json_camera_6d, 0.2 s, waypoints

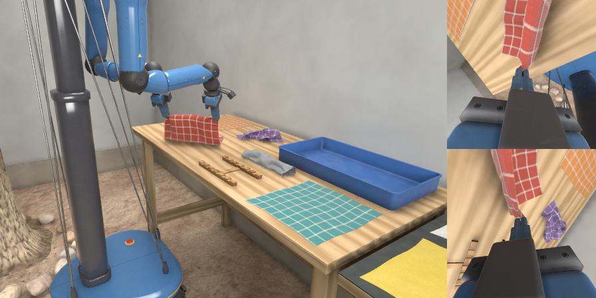R -33 -142 1440, 9 73 68, 25 -67 69, 1. L -265 -161 1501, 11 73 68, -25 68 -69, 2. Base. Camera 478, 1 -95 -32
{"right": {"position": [-0.033, -0.142, 1.440], "rotation": [-0.963, -0.111, 0.245, 0.254, -0.675, 0.693], "gripper": 0.001}, "left": {"position": [-0.265, -0.161, 1.501], "rotation": [0.962, 0.092, -0.256, -0.249, 0.680, -0.690], "gripper": 0.002}, "base": [0.000, 0.000, 0.000]}

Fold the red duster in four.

{"right": {"position": [-0.033, -0.141, 1.453], "rotation": [-0.963, -0.105, 0.247, 0.253, -0.661, 0.706], "gripper": 0.000}, "left": {"position": [-0.267, -0.158, 1.512], "rotation": [0.962, 0.094, -0.256, -0.251, 0.667, -0.702], "gripper": 0.005}, "base": [0.000, 0.000, 0.000]}
